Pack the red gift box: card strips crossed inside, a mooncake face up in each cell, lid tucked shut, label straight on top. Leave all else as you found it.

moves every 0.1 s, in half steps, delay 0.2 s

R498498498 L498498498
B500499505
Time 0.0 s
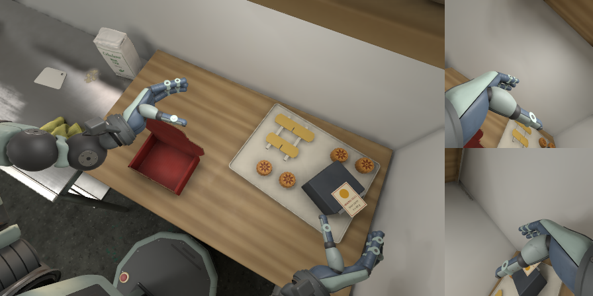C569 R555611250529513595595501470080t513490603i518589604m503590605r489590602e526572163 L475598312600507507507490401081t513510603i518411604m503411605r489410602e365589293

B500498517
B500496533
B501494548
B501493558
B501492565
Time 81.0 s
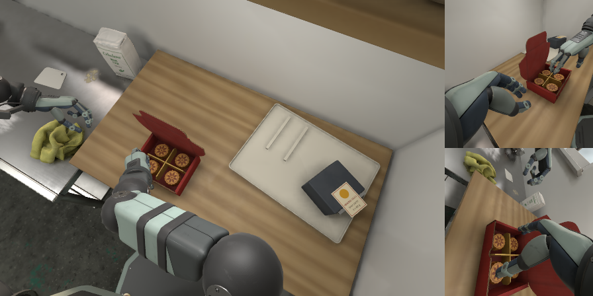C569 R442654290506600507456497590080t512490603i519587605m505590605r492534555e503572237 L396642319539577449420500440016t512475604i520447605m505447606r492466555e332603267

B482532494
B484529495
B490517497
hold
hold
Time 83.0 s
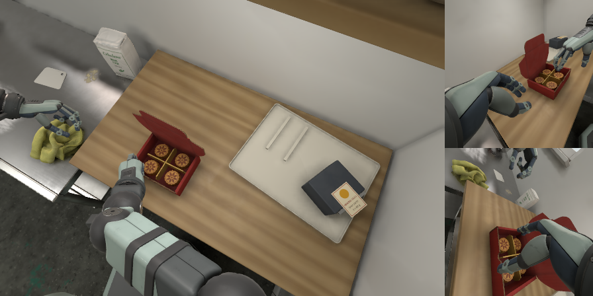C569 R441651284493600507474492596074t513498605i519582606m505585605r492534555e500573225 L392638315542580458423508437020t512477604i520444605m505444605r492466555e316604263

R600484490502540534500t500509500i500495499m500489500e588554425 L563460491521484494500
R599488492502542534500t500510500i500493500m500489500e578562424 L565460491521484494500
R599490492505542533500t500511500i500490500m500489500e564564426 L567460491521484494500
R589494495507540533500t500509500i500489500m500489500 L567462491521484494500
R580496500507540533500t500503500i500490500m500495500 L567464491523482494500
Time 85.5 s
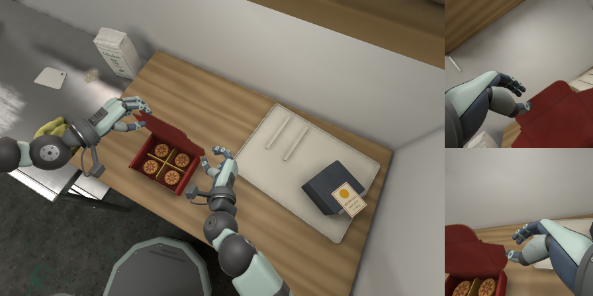C569 R488643296444553564576500565023t512521604i520558605m505557605r492534555e536602195 L447623316556577531461557428021t512477604i520444605m505444605r492466555e341595273

L508514503t501496499i500503499m500503499r499500500
Lt500503501i500499501m500499501r500500501
L498498498t500498500i500501500m500501500
Lt501492498i499504499m500504499r500500498
Lt500502501i501500500m500499500r500500501
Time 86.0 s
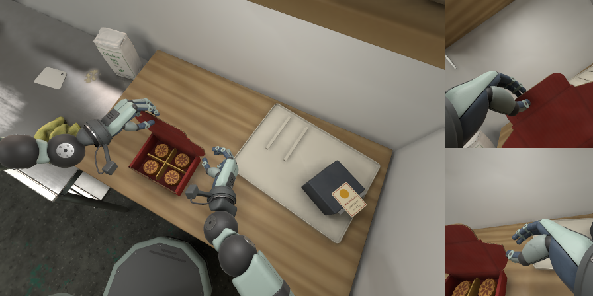C569 R488643296444553564576500565023t512521604i520558605m505557605r492534555e536602195 L450628319556577531461557428014t513473604i520446605m505447605r491466555e344598275

Li500499500r500500501
Lm500497501r500500501
hold
hold
L498498498t500495500i500502501m500503500
Lt500494500i500503501m500505500
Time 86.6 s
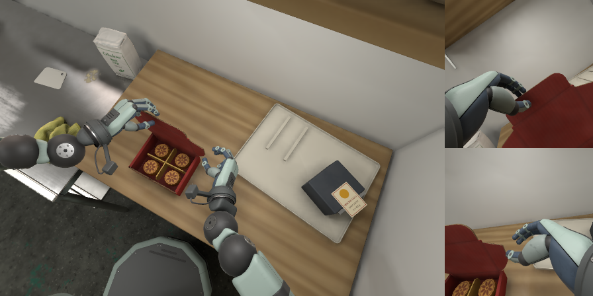C569 R488643296444553564576500565023t512521604i520558605m505557605r492534555e536602195 L450628319556577531461557428016t513475605i520447605m505446605r492466556e344598275

Lt500494500i500504500m500505500
Lt500494500i500506500m500505500
Lt500494500i500506500m500505500
Lt500497500i500501500m500505500
Lt500500499i500500499m500505500
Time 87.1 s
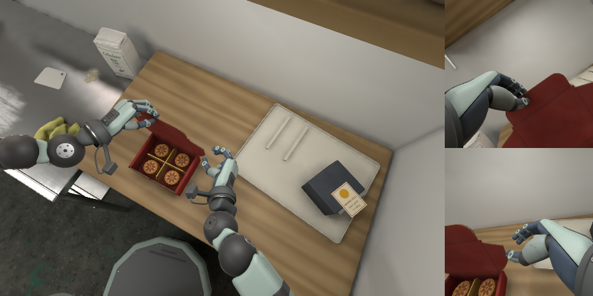C569 R488643296444553564576500565023t512521604i520558605m505557605r492534555e536602195 L450627319556577531461557428004t513468605i520451606m505452605r492466556e344598275

Lt500493498i499506498m500502499
Lt501487495i499509497m500503497r500500498
L498498498t501484494i498510497m500504496
L495502491506500497500r500500497
L490506481517500492500
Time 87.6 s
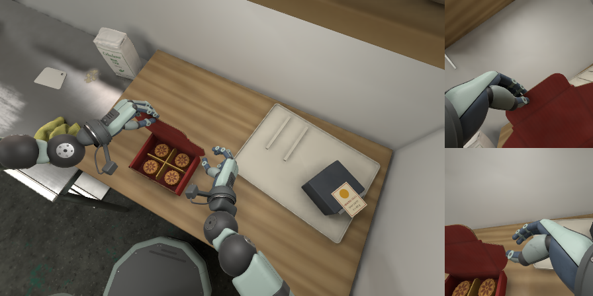C569 R488643296444553564576500565023t512521604i520558605m505557605r492534555e536602195 L450628319556577531461557428001t513467605i520452606m505455605r492466555e344598275

L485512472526500487500m499505497r500500498e469544505
L483516470530502485500t500488495m499506497r500500498e469560507
L487522472528502485500e475568507
L490530479526500485500t500489496i498511496r500500498e487582513
R500500500 L492536483528500485500e507592513
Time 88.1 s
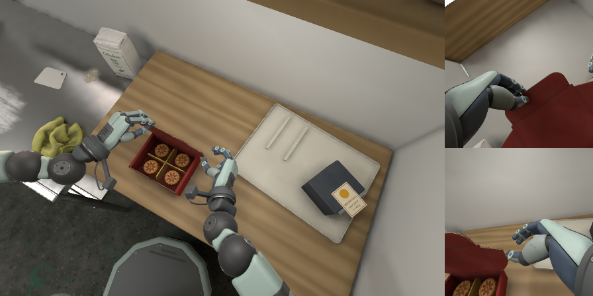C569 R488643296444553564576500565023t512521604i520558605m505557605r492534555e536602195 L447629313563563545467574441000t513465604i520451606m505454605r492466551e338606276

L493542489528500487500t500491497i498511496r500499498e523582514
L494542495523498490500e531560511
L498532502513498495500t500493497r500499498
hold
hold
